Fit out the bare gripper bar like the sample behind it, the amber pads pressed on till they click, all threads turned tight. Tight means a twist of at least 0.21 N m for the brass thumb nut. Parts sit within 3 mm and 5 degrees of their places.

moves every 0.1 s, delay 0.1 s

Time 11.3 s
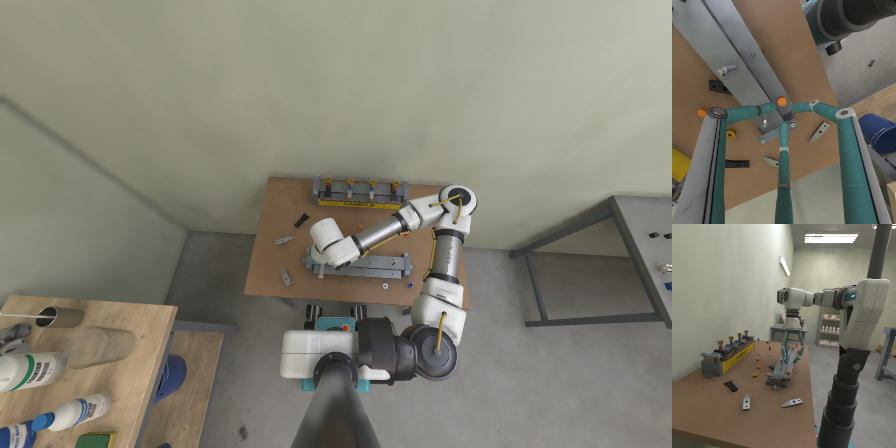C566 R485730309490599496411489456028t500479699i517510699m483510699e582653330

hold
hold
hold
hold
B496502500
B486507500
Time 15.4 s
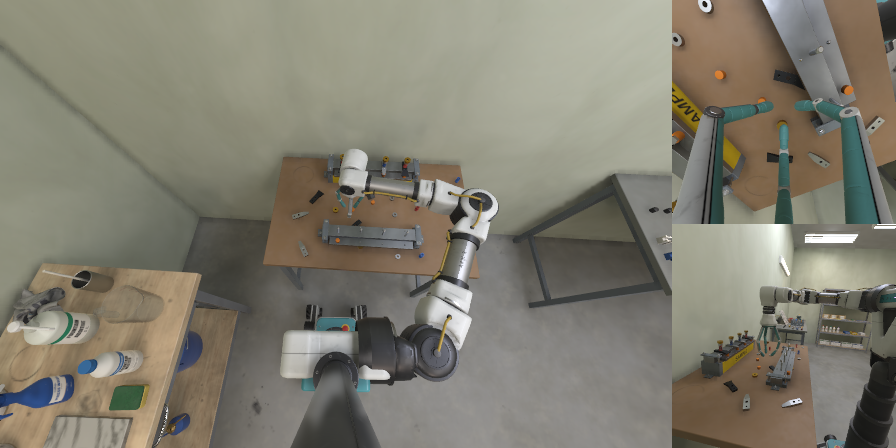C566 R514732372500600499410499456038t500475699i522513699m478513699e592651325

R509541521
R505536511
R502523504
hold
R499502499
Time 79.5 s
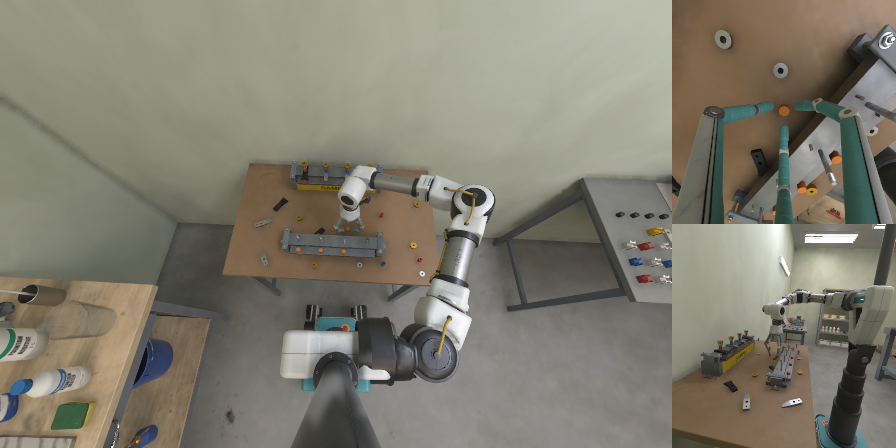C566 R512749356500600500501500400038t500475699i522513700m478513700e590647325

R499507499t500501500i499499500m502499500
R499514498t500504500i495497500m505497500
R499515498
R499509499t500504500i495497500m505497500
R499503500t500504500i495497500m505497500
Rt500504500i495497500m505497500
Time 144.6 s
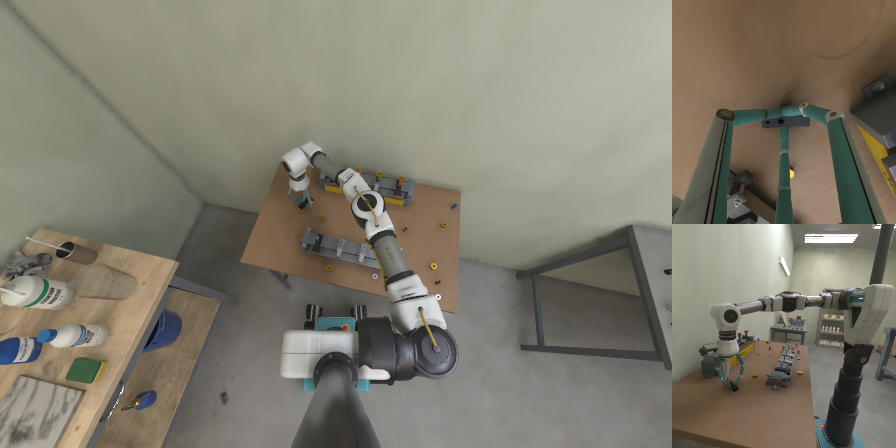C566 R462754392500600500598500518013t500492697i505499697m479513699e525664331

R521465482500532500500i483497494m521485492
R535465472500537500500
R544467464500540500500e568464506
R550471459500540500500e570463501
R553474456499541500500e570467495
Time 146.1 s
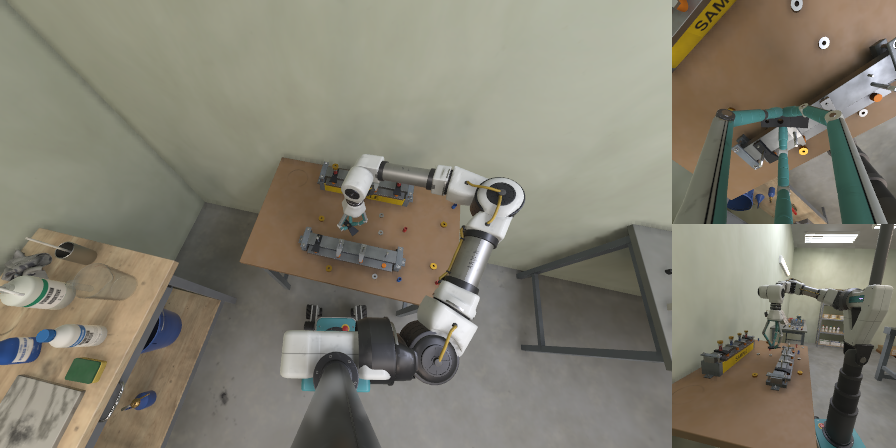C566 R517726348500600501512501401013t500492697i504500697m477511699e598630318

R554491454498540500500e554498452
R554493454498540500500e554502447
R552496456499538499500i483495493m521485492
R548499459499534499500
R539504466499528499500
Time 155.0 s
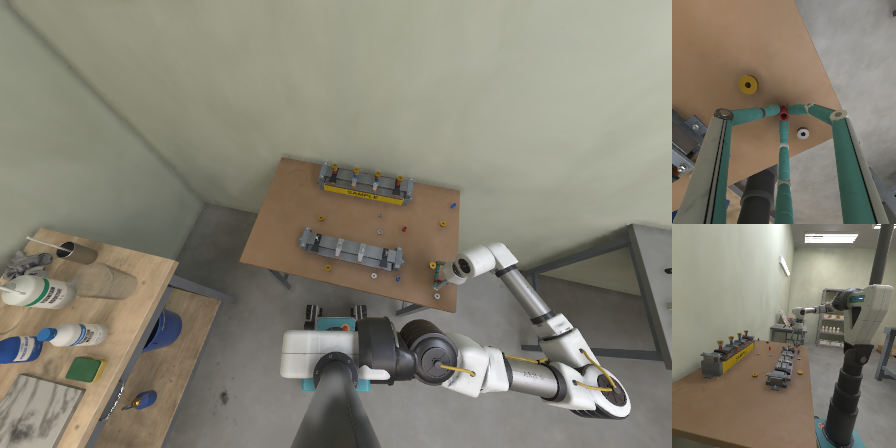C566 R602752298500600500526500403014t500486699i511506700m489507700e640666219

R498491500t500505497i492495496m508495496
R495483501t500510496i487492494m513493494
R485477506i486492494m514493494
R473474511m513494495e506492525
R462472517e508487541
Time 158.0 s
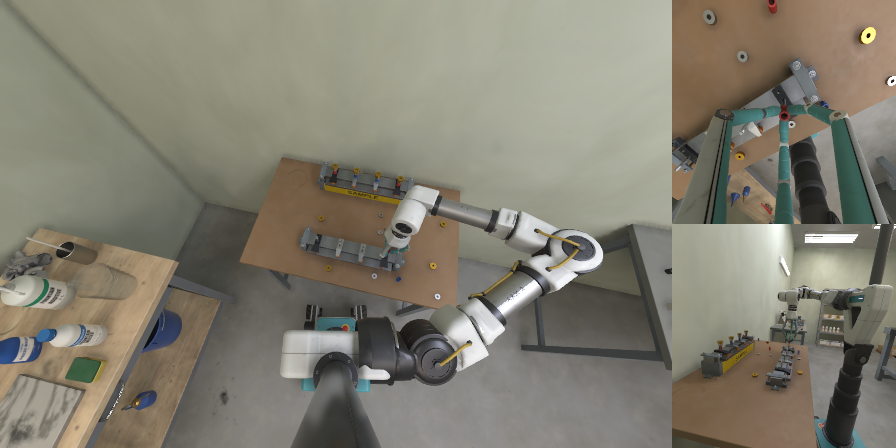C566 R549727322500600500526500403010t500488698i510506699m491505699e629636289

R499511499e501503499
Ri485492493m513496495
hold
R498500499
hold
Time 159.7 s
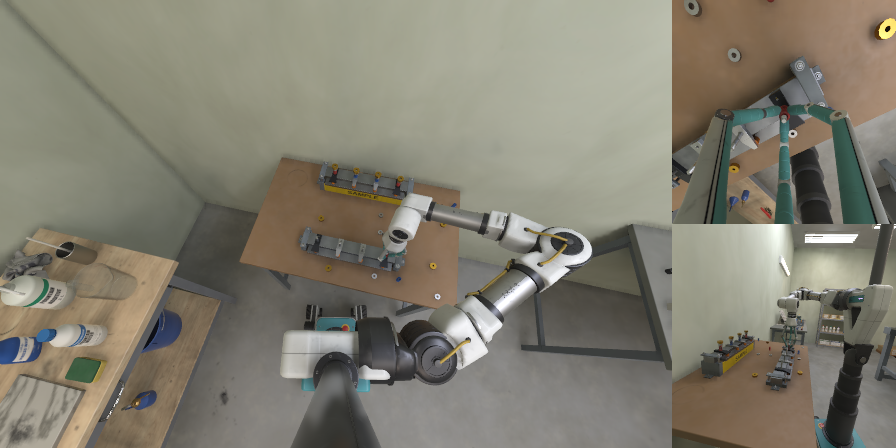C566 R549738322500600500526500403010t500488698i510506699m491506699e628639291

hold
R499498499t500506498i489494496m510496496
Rt500502500i496498499m503499499
R499497499t500499500i501500500m499500500
R499495499t500499500i501501500m499501500
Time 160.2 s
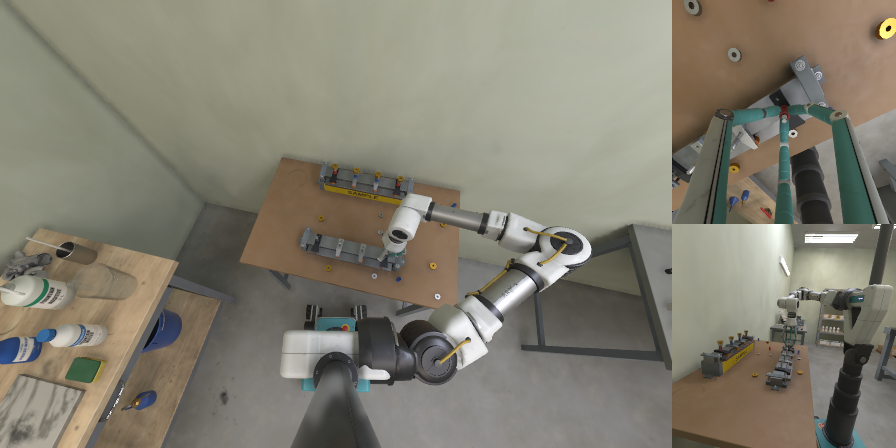C566 R549738322500600500526500403011t500488699i511506699m490506699e628639291

R499489499t500498500i501501500m499501500
R500481498500499500500t500498500i502501500m498501500
R502471494500493500500t500494500i505502500m494503500
R507465487500485500500t500491500i508504500m491505500e513491475
R516468472500475500500
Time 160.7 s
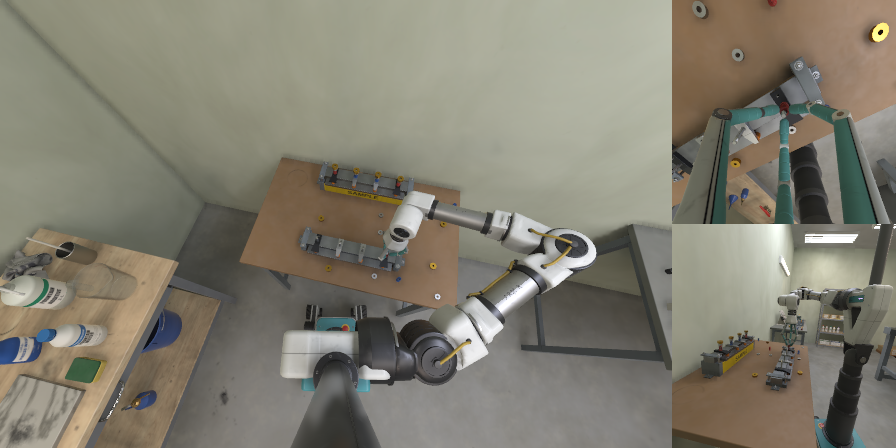C566 R549733321500600500528500404019t500484699i514508699m487508699e629638289

R524478458500466500500i504503500
R528500451500461500500t500498500m498501500
R527521453500459499500
R520539465500461499500
R512548477500464499500
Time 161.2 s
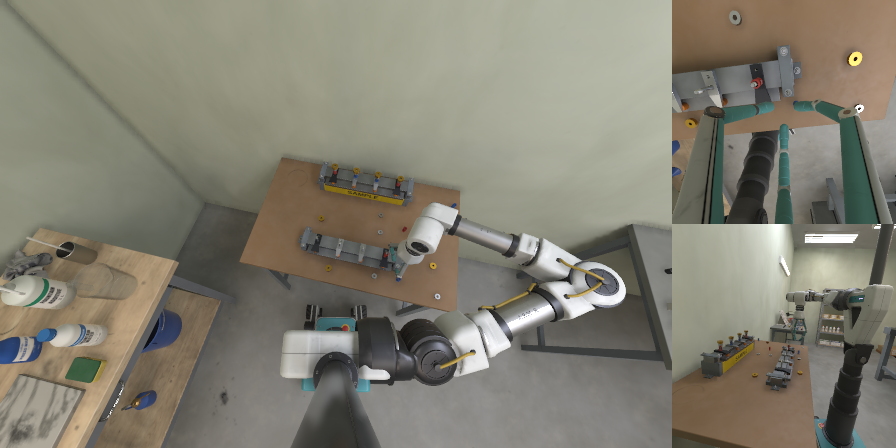C566 R559727306499600501568501427036t500476699i521512699m479512699e639643270

R506546487500470499500
R502539493499477499500
R500524497500486500500
R499512498500494500500
R499503499
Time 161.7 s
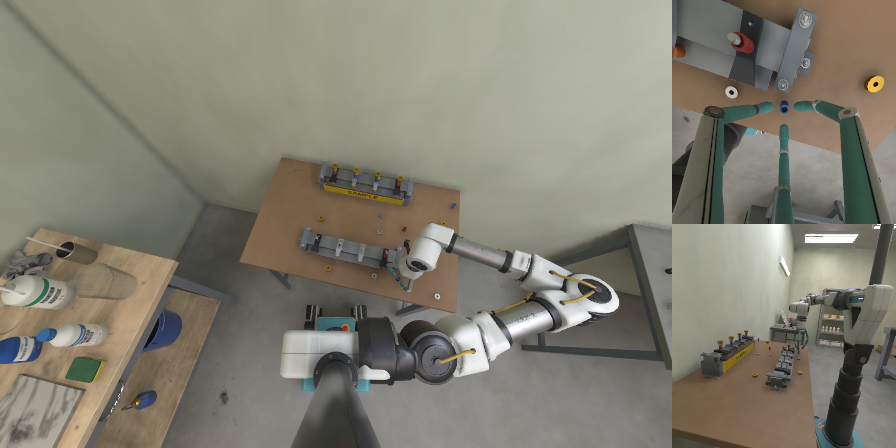C566 R562745300500600500592500461036t500475699i521512699m479513699e640650266

hold
hold
R499508499t500501500i498499500m502499500
R499516498t500504500i496497500m504498500
R499517498
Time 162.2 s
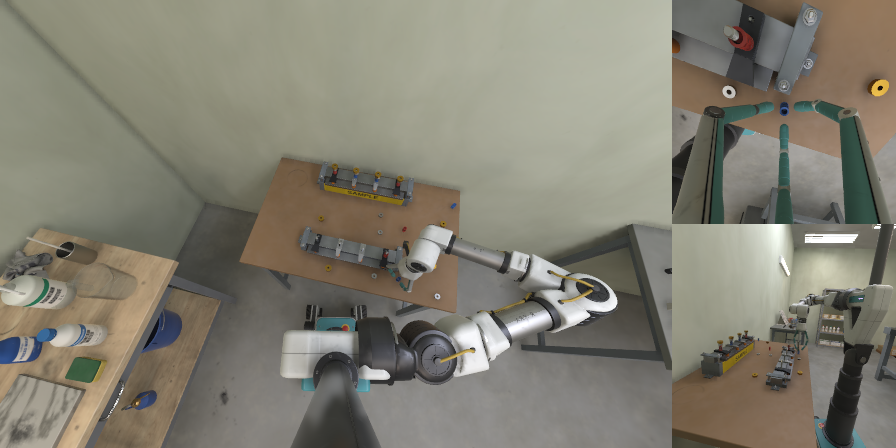C566 R563748300500600500592500462034t500476699i520512699m480512699e640650266

R499511499t500504500i496497500m504498500
Rt500504500i496498500m504498500
Ri496498500m504497500
Rt500503500i496498500m503497500
Rt500503500i496498500m503498500
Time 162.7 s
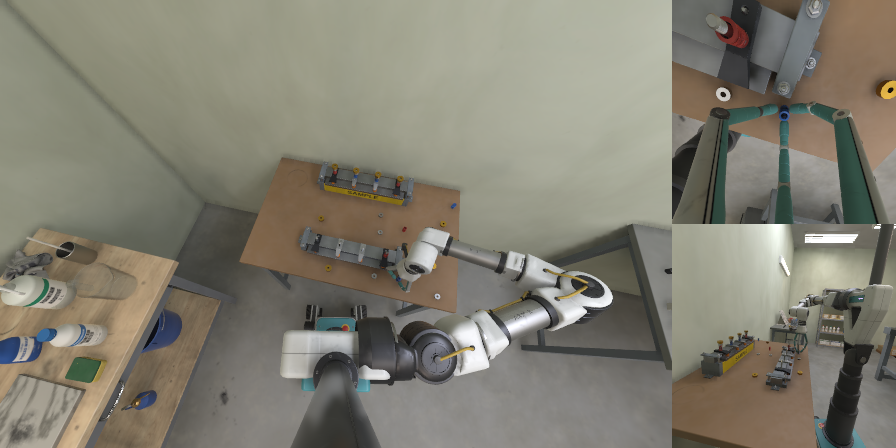C566 R563752300500600500592500462020t500483699i514508699m486508699e640651268

Rt500503500i496498500m504498500
R498497499t500503500i496498500m504498500
R498489499t500503500i496498500m504498500
R498479499t500501500i497498499m502499499
R497466500t500505498i492495496m507496496
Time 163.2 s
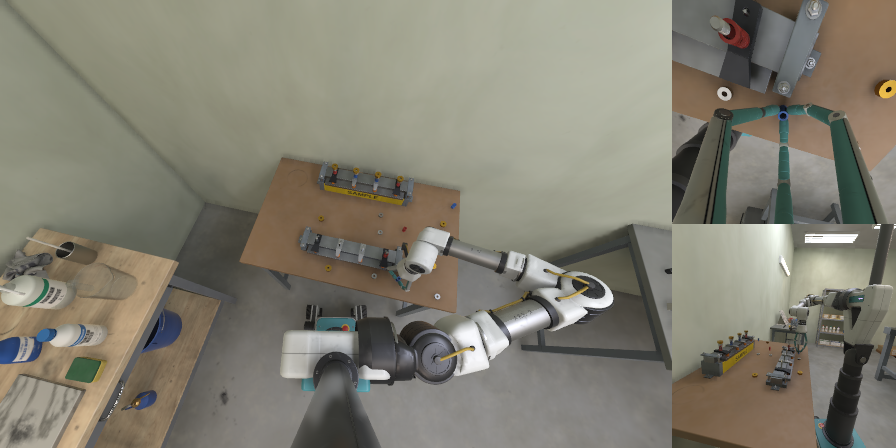C566 R563750300500600500592500462013t500486699i510506700m489506700e640651267

R494456502t500509497i487492494m513493495
R484450510t500510496m513492495
R472450519
R461455528e477470552
R453462533e469465560
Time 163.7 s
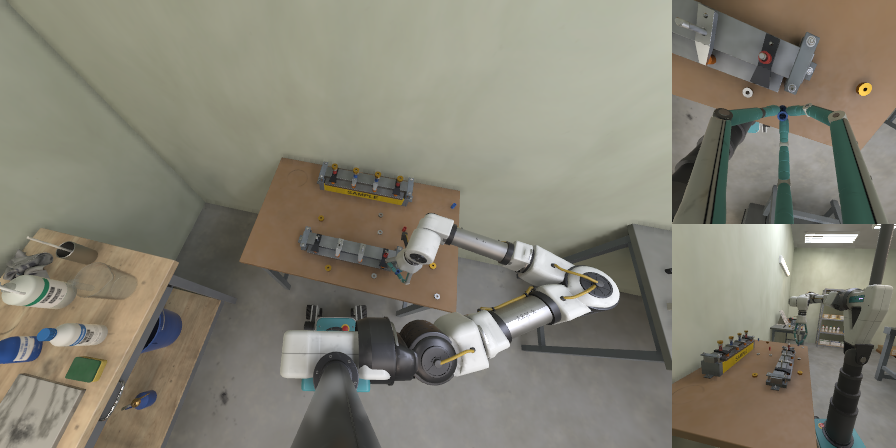C566 R557732304500600500592500462010t500487698i508505699m491506699e638646271

R448469536i488492495
R446474537
R448480537
R451485535
R458492529
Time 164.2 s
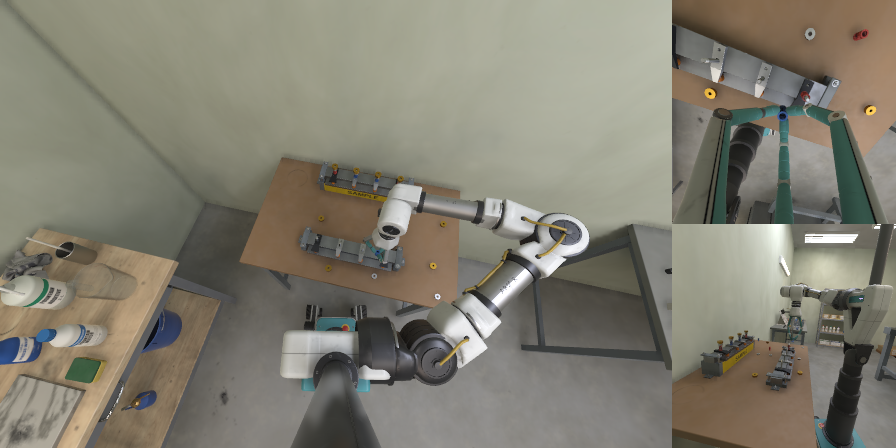C566 R536720320501600500592499462010t500486698i508505699m491505699e622632297

R466498522
R479500513e484497514
R489500506
hold
Ri489491495m511492495
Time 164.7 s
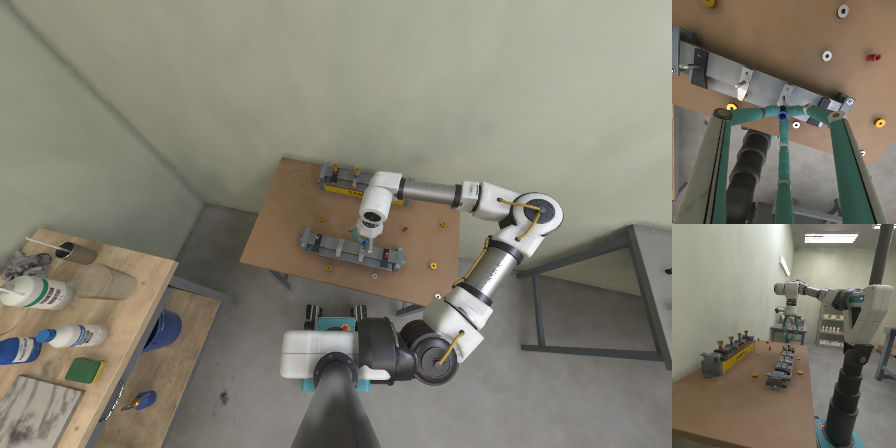C566 R526719327500600500592500462010t500486698i508505699m491505699e611629309

hold
hold
R501502499
R503505498
R503507498
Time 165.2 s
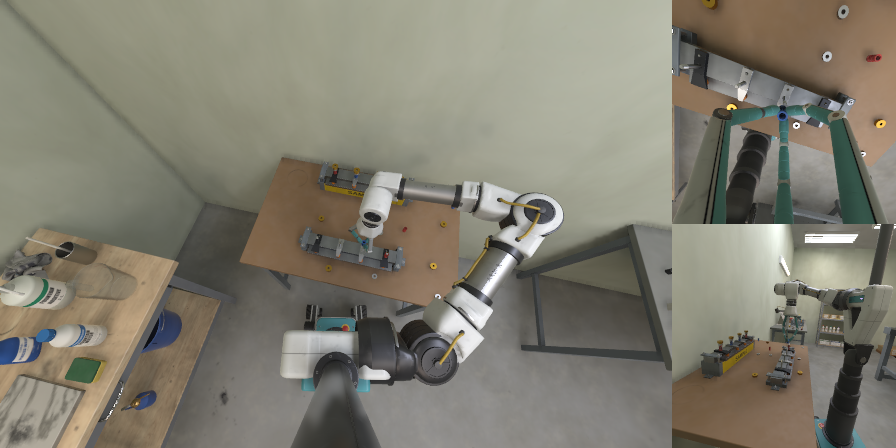C566 R526719327500600500592500462010t500486698i509504699m491505699e611629309

R502508499
R500511499
R499513499
R499512499
R499510499
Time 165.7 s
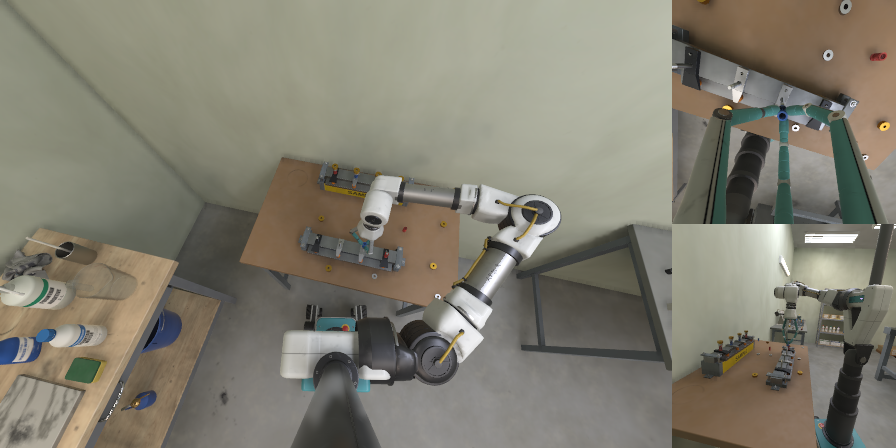C566 R527724327500600500592500462010t500486698i509504699m491505699e611632309

R499509499m510491496
R498510499
R498511499
R499511499
R499507499
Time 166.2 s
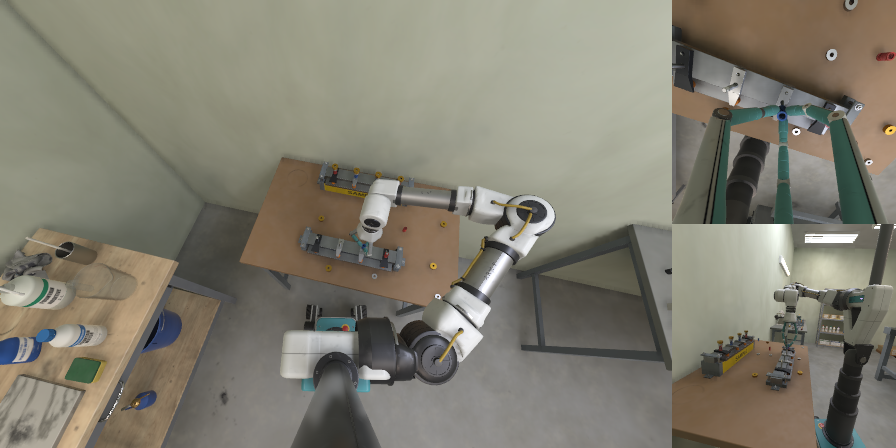C566 R527729327500600500592500462010t500486698i508504699m490504699e611634310

hold
hold
Ri490491495m511492495
hold
hold
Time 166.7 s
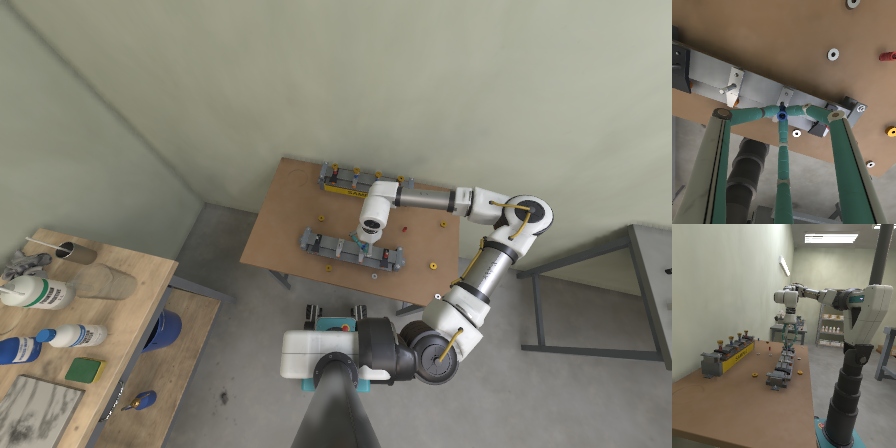C566 R527730327500600500592500462010t500486698i508504699m490504699e611635310

R499505499
R499512499
R499517499
R499517499e499507502
R499512499
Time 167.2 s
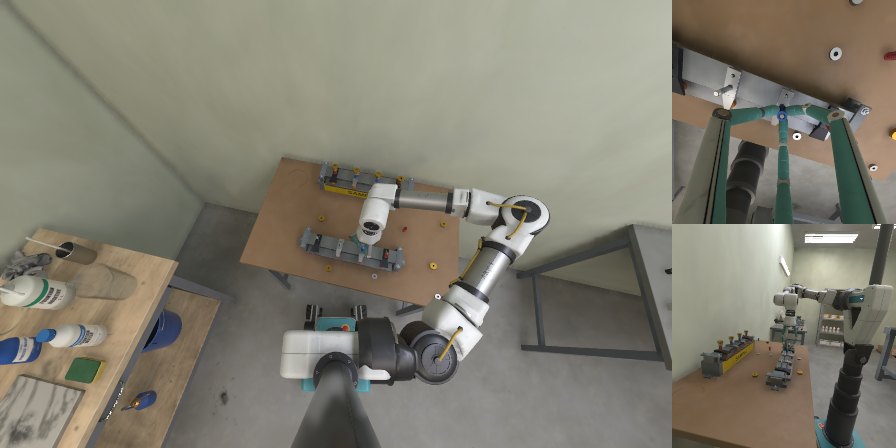C566 R527735327500600500592500462010t500486698i508504699m490504699e610637311

R499508499
hold
hold
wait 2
Rt500505499i495495498m505496498
R499498499t500499500i500500501m500500501
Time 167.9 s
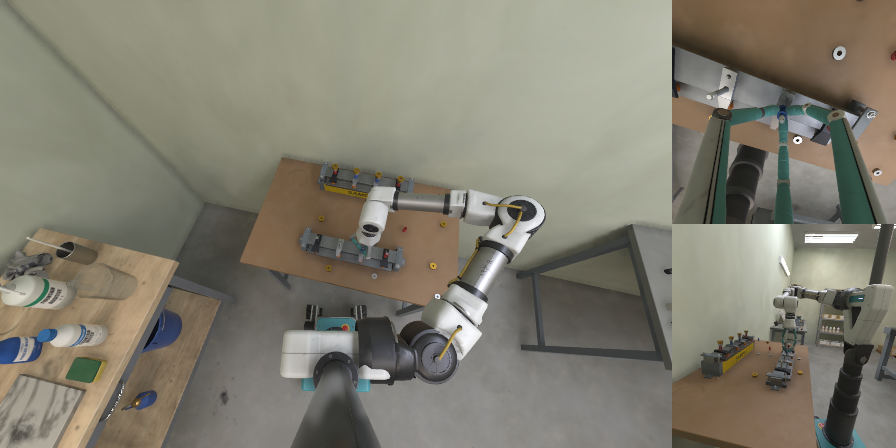C566 R527738327500600500592500462010t500486698i508504699m490504699e610639312

R499497499i501501500m499500500
R499495499t500499500i501501500m499501500
R501492500t500498500i502501499m498501499
R506489503t500497500i502501500m498501500
R518489509t500491500i510506500m491505500
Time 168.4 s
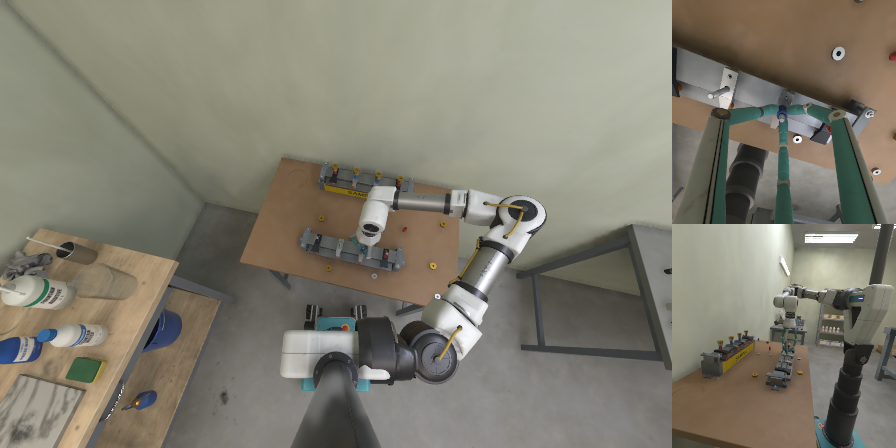C566 R527737327500600500592500462015t500483699i510505699m488506699e610638312

R531493516t500493500i510506500m492506500
R544496522t500497500
R552499526i503502500m497502500
R556499528e533507463
R557500529e529506465
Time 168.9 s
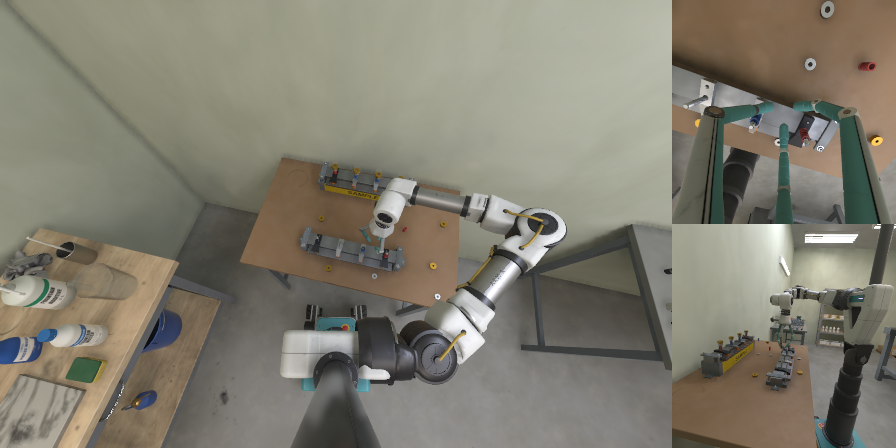C566 R541735335500600500592500462035t500476699i521511699m480512699e620639302

R557500530t500499500e523505469
R557501530
R557502530
R557501530
R557502529
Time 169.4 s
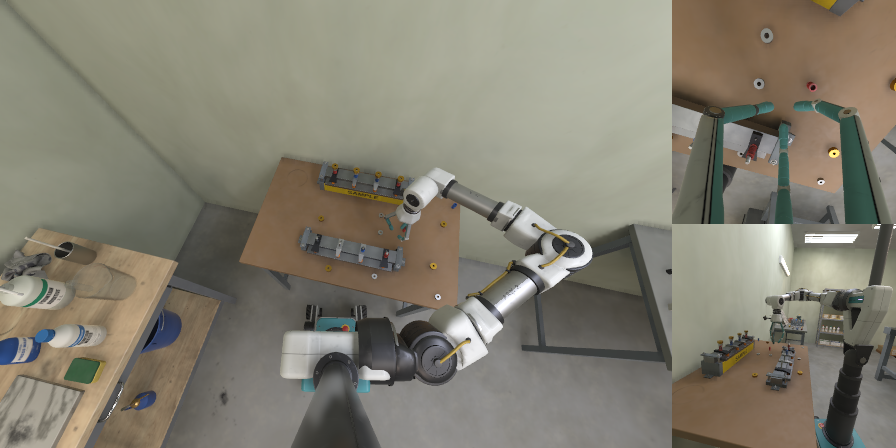C566 R565734347500600500592500462036t500475699i521512699m479512699e629641289

R557502529
R557503530e505504492
R557503530
R557503530
R557504529
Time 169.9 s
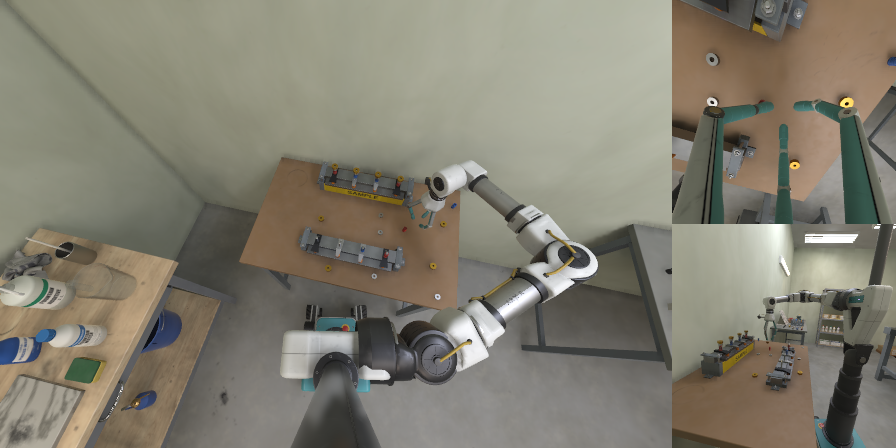C566 R590736361499600500592500462036t500475699i521512699m479512699e632644285

R557505529
R557505529
R557506530
R556507529
R553509528e486508524
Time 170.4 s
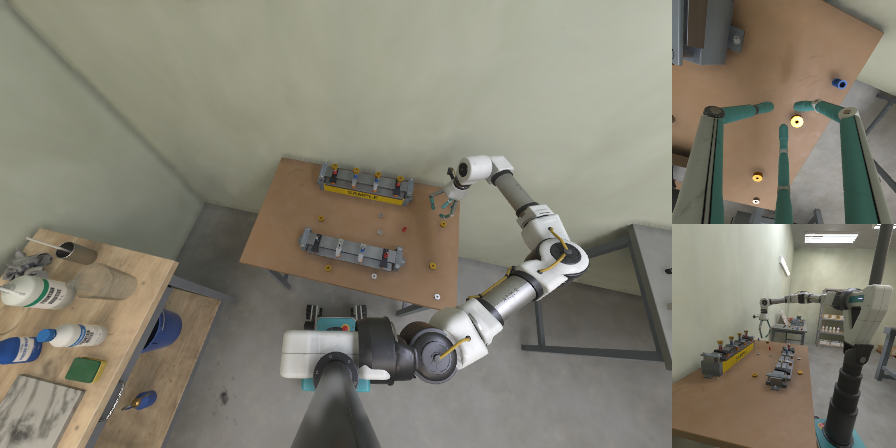C566 R614739374499600499592500462036t500475699i521512699m479512699e631647288

R549510525e485512525
R540512520e485514523
R530513515e486515521
R517510508e491513513
R507505503e494507509
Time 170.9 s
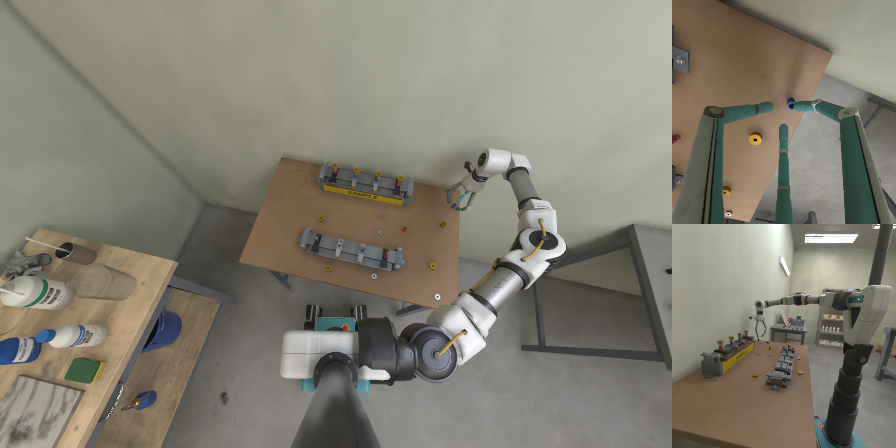C566 R634744384499600499592500462036t500475699i521512699m479512699e625651296

Re497504505
hold
hold
hold
hold
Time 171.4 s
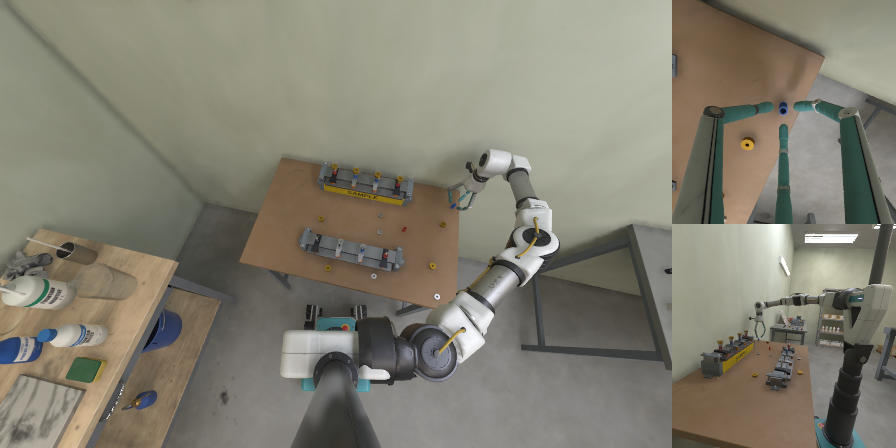C566 R636747385500600500592500462036t500475699i521512699m479512699e624653298

hold
R498497498
hold
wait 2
R498508497t500501500i498499500m502500500
R498516497t500503500i496498500m504498500
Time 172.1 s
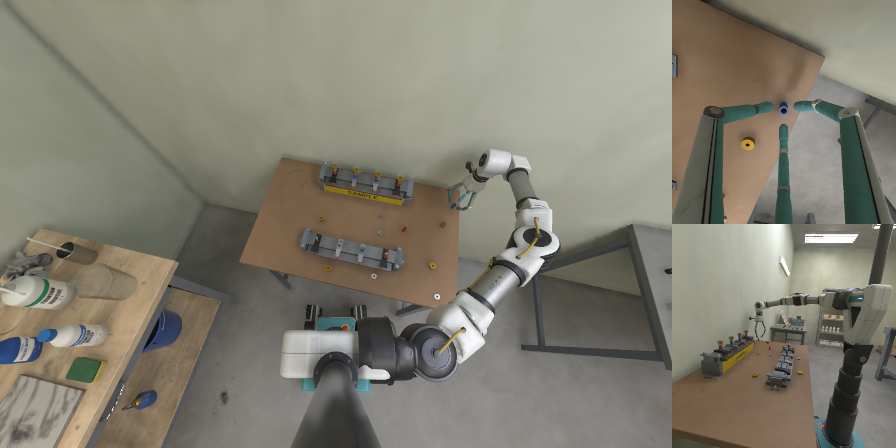C566 R636746385500600500592500462036t500475699i521512699m479512699e624653298

R498517497
R498510499t500503500i496498500m503498500
Rt500503500i496498500m503498500
Rt500503500i496498500m503498500
Rt500503500i496498500m503498500
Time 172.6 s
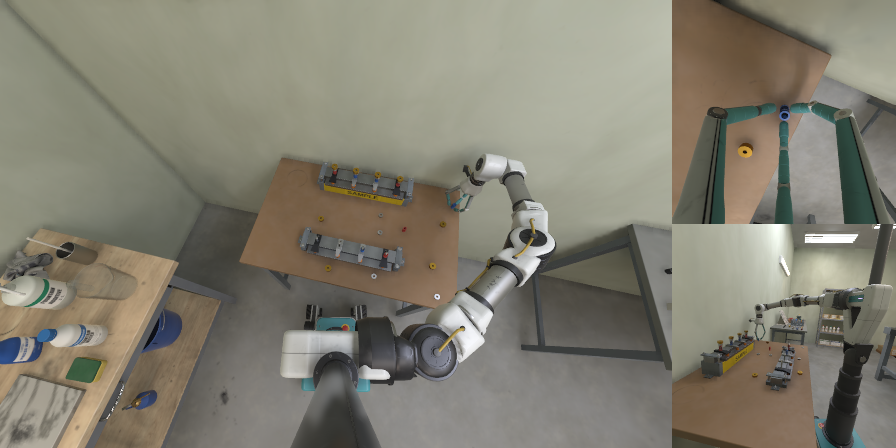C566 R636752385500600500592500462024t500480699i515508699m484509699e624655298

Rt500503500i496498500m504498500
Rt500503500i496498500
R498497498t500503500i496498500m503498500
R496490497t500503500i496498500m504498500
R492483496t500503501i501500500m500501500
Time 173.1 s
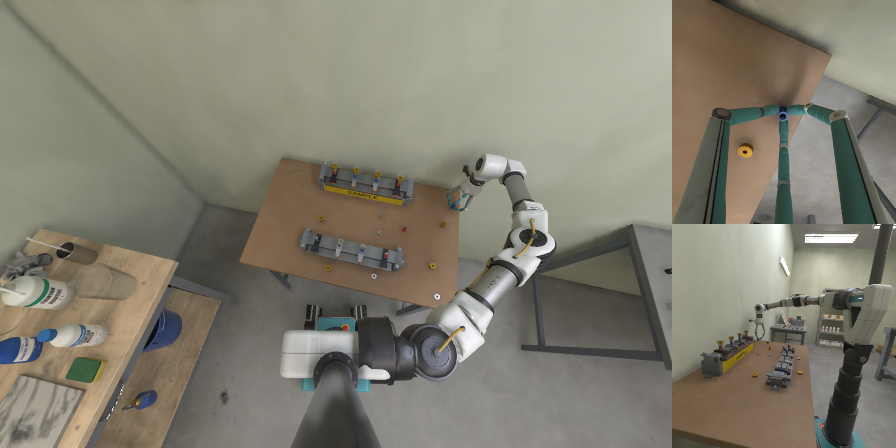C566 R636752385500600500592500462014t500485699i510506700m488506699e624655298

R479480491t500499500i498499499m502500499
R465480485t500503498i492496497m507496497
R450482479t500508497i487493495m512493496
R441482476t500510497i486492495m514492495
R437482474
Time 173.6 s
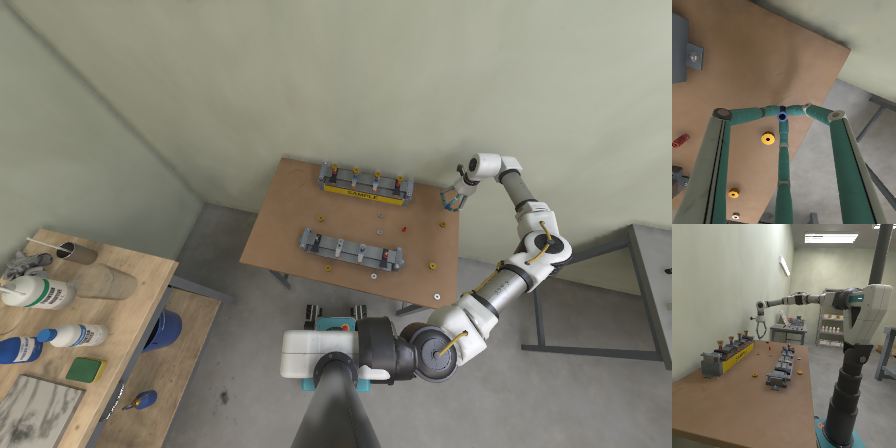C566 R623745380500600500592500462011t500487698i509504699m489506699e627650293

R435482474
R435482474i487494494e502490494
R435483474e500490498
R435484473e498489501
R434484473
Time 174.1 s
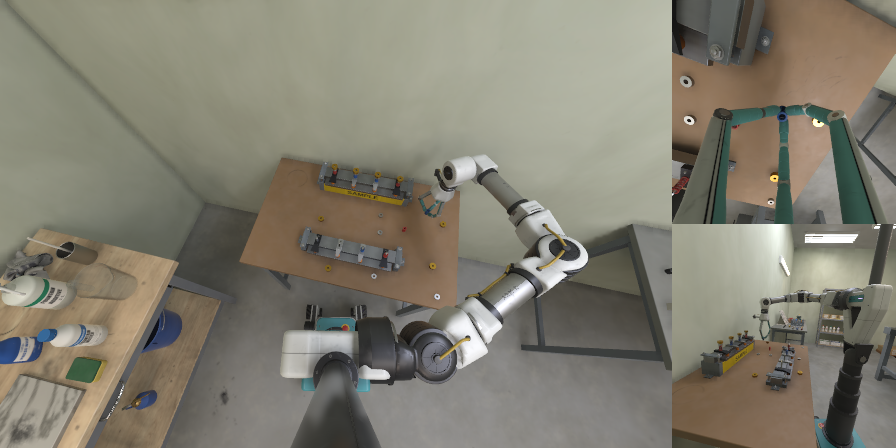C566 R597738370501600501592500462010t500487698i508504699m489506699e630645289

R434483474t500505499i491497497m510495496
R434484474
R435485473
R435485473i490497497
R435484474e484487519
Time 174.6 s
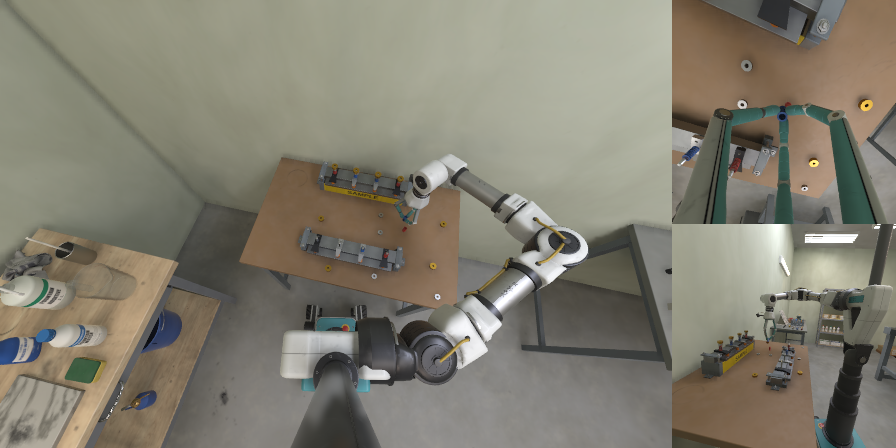C566 R569731359501600501592500462011t500486699i509504699m489506699e627640292

R435485474
R434485474
R434486473
R435485474
R435486474i489497496m511494496e467485528
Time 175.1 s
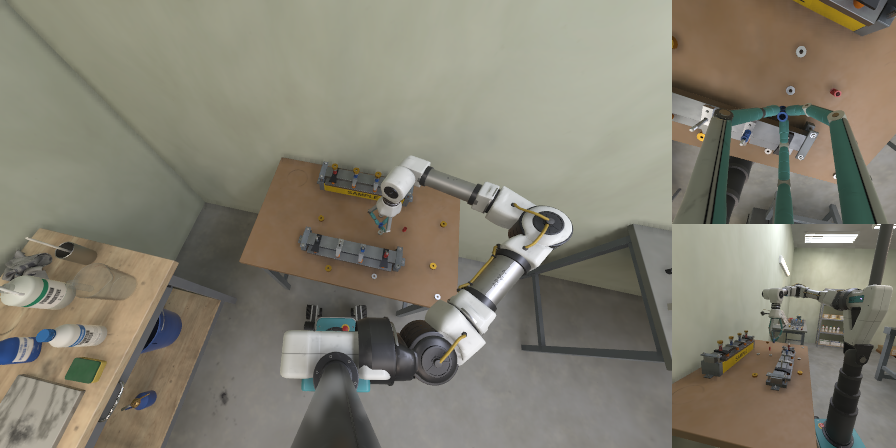C566 R542725348501600500592500462011t500487699i509504699m489506699e618635303

R434486473t500506498
R434487473i488496496
R437488474
R442490476i488496495m512494495
R451493480t500506498m513493495e464492519
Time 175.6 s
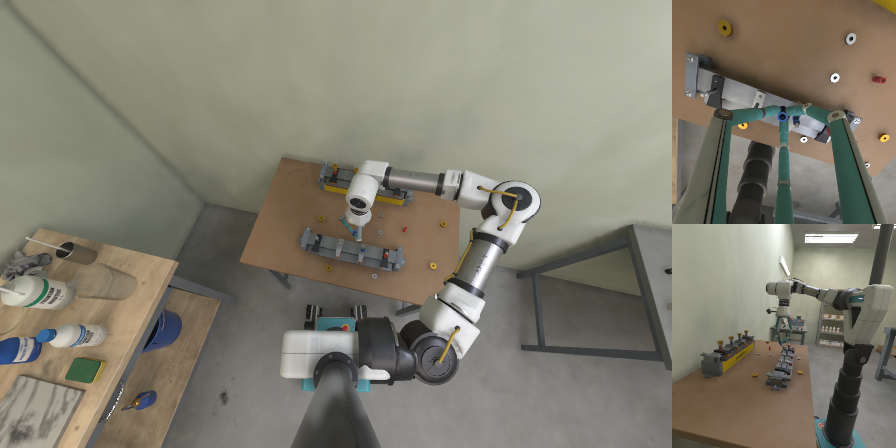C566 R515720337501600500592500462011t500487699i508505699m489506699e601629316

R461496484e471493514
R475498489
hold
R496499497
hold
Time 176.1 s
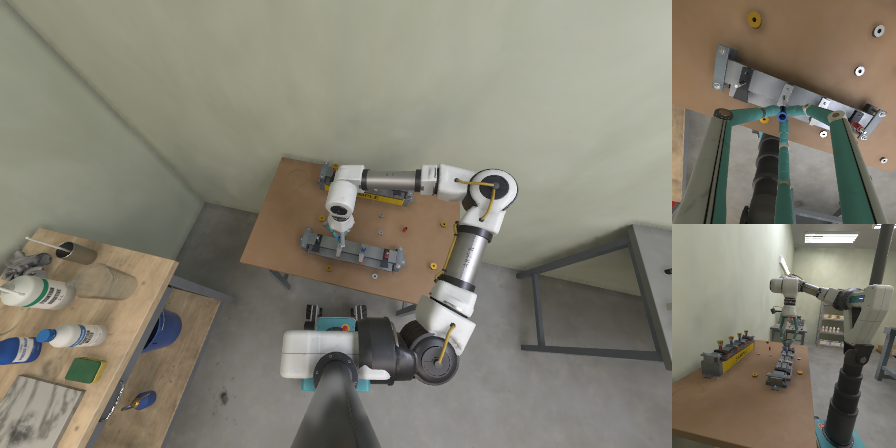C566 R503719332500600500592500462011t500487699i508505699m489506699e589625322

Rt500507497i487496495m514493494
Ri487495495
Ri486495495m515493494
Rt500507498
R499500500
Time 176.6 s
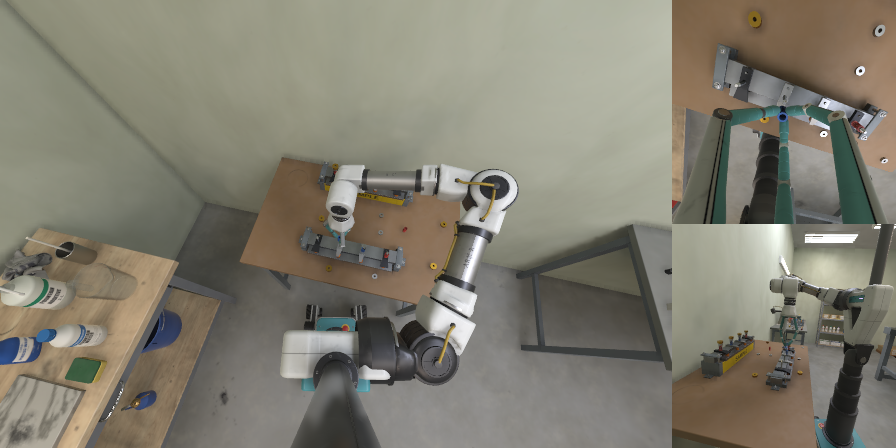C566 R503719332500600500592500462010t500487698i508505699m489506699e589626322

hold
hold
hold
R501505499
R502511499
R503515499
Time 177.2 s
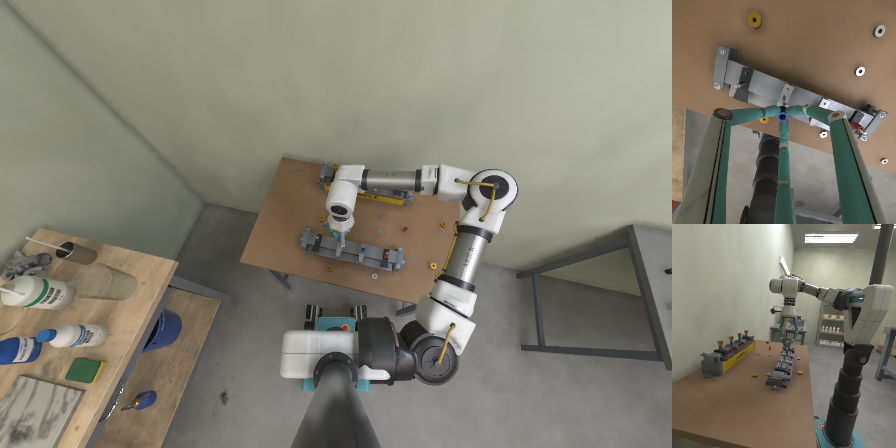C566 R503720333500600500592500462010t500487698i508505699m490506699e589626322

R501515499
R500513499
R499511499
R499510499
R499510499
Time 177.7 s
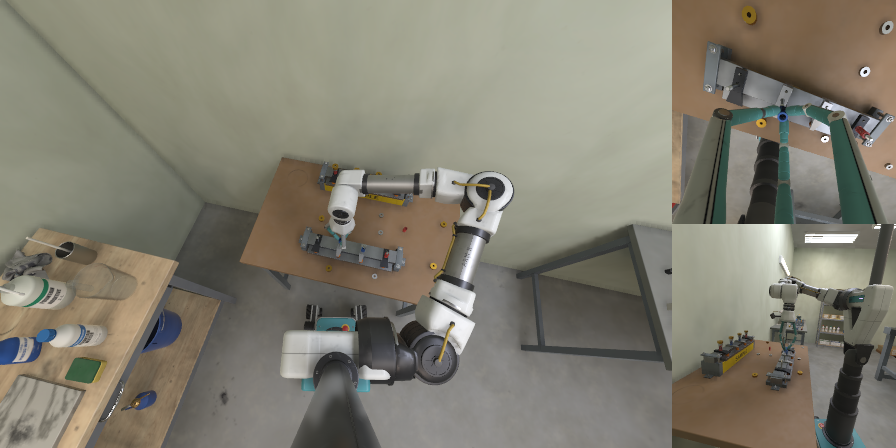C566 R504726333500600500592500462010t500487698i508505699m490506699e589629323

R499511499
R499510499
R498507499
hold
hold
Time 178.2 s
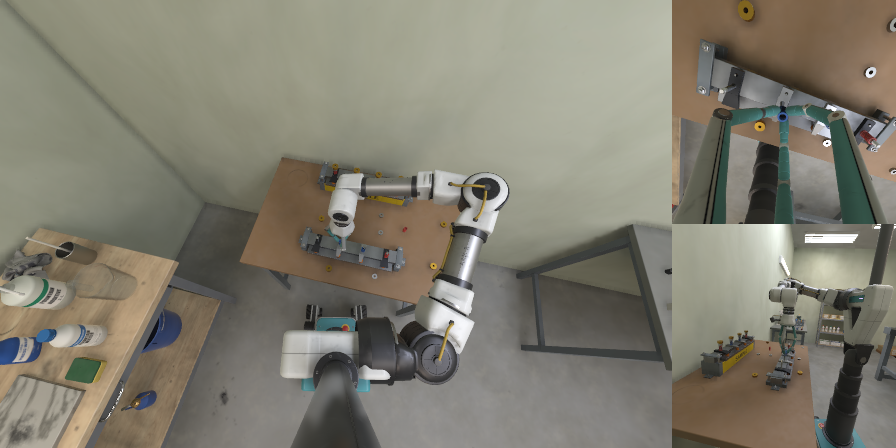C566 R504730333500600500592500462010t500487698i508505699m490506699e588632324

R499499499
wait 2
R499505499
R499511499
R499516499
R499516499t500506499
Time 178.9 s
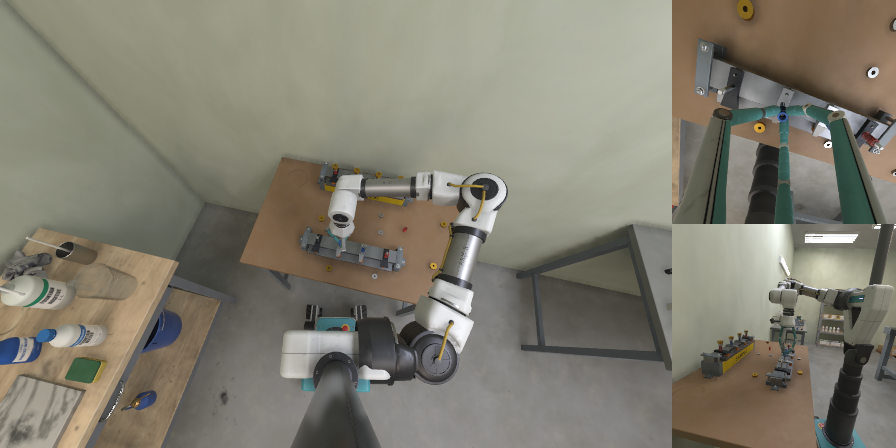C566 R504732333500600500592500462010t500487698i508505699m490506699e588633325

R499513499
R499508499i485496494m516492493
hold
hold
hold
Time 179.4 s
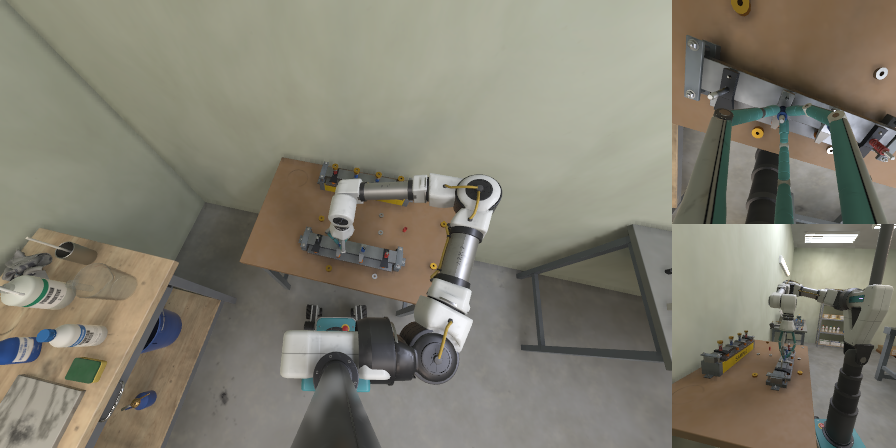C566 R504737333500600500592500462010t500486699i508505699m490506699e587636325

Rt500505498i489496496m511494495
R499498499t500502500i496499499m504498499
R499497499t500499500i501500500m500501500
R499495499i501501500m499501500
R499490499t500498500i501501500
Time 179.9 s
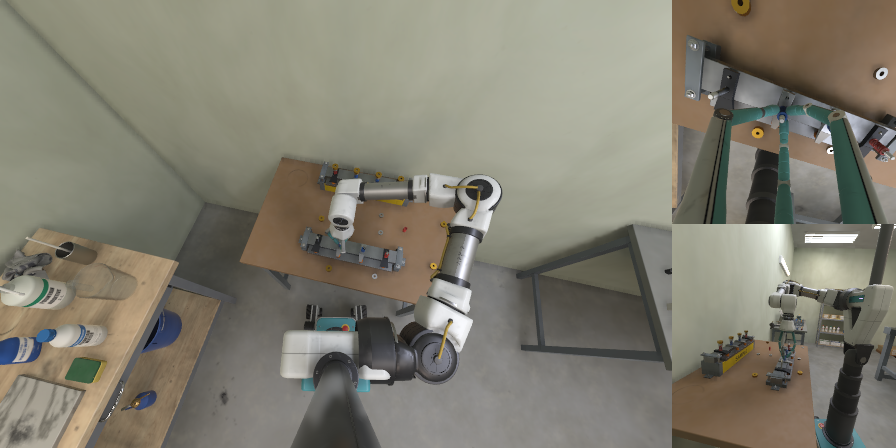C566 R504737333500600500592500462013t500485699i509505699m488507699e587636325

R502483500t500497500i501501500m498501500e506491495
R513478503t500494500i506504500m495503500e517488489
R526477507t500492500i510506500m492504500e531489482
R542483512i509505500m493504500e543495475
R553491516e550501470
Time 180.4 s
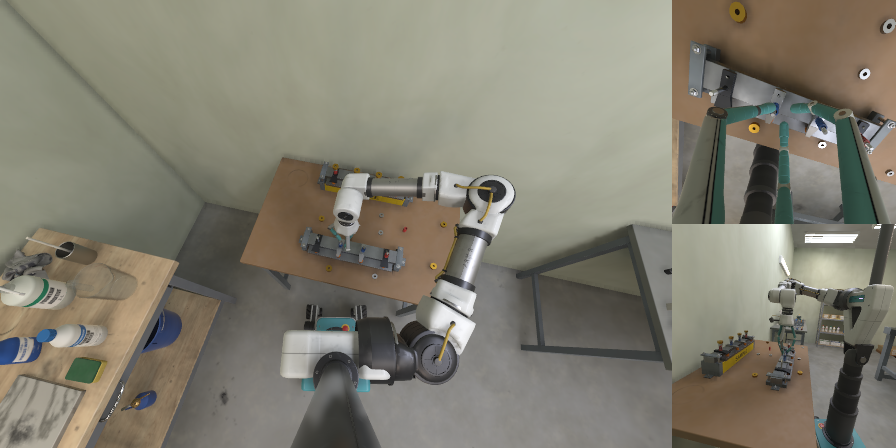C566 R510730334500600500592500462030t500477699i517510699m482511699e592632323

R560500518i502501500
R561505518
R561510518
R561512518
R560514518e536515467
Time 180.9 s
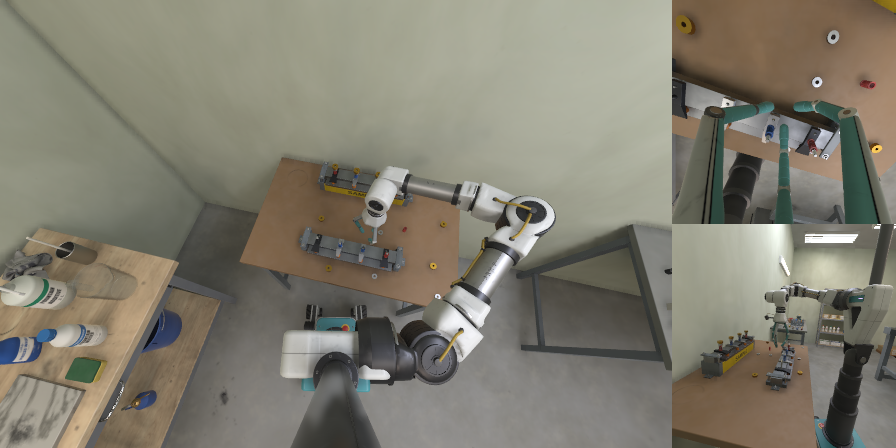C566 R535731342500600500592500462036t500476699i521512699m479512699e612635309

R560516518e532514468
R559517518e528514470
R558518518e524513472
R556519517e520512475
R552520515
